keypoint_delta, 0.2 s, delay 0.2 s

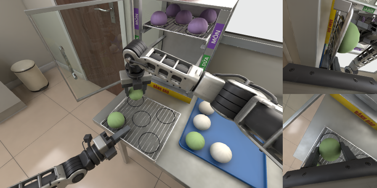R -25 400 384, -3 99 16, 97 0 22, 62. L -56 460 237, 75 -1 66, 0 -100 -1, 5. Base. Head 3 47. Camera 491, 0 73 68, 100 0 0

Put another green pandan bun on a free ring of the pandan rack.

R498510503503499502494499501 L500500500500503500500493500 B500500500 E499500
